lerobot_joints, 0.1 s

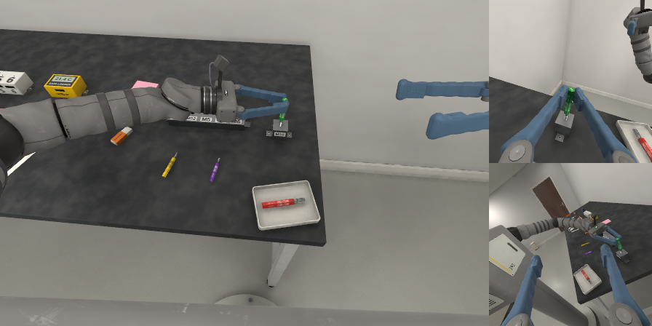R joints 14 38 23 119 -96 115 -57, 388 -248 295, 9 98 -19, 92 -15 -35, 124. L joints 68 35 -91 89 -18 27 -109, 575 -73 120, 16 -97 -16, -99 -16 0, 11. Camera 91 2 565, 56 2 -83, 3 -100 0
{"right_j1.pos": 14.1, "right_j2.pos": 38.0, "right_j3.pos": 23.4, "right_j4.pos": 118.8, "right_j5.pos": -95.8, "right_j6.pos": 115.5, "right_j7.pos": -56.7, "right_grip.pos": 100, "left_j1.pos": 68.0, "left_j2.pos": 34.6, "left_j3.pos": -90.8, "left_j4.pos": 89.4, "left_j5.pos": -17.9, "left_j6.pos": 27.3, "left_j7.pos": -108.7, "left_grip.pos": 9}

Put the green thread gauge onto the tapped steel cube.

{"right_j1.pos": 14.1, "right_j2.pos": 38.0, "right_j3.pos": 23.5, "right_j4.pos": 118.8, "right_j5.pos": -95.8, "right_j6.pos": 115.5, "right_j7.pos": -56.7, "right_grip.pos": 100, "left_j1.pos": 68.4, "left_j2.pos": 34.6, "left_j3.pos": -90.9, "left_j4.pos": 89.2, "left_j5.pos": -18.0, "left_j6.pos": 27.9, "left_j7.pos": -108.6, "left_grip.pos": 32}
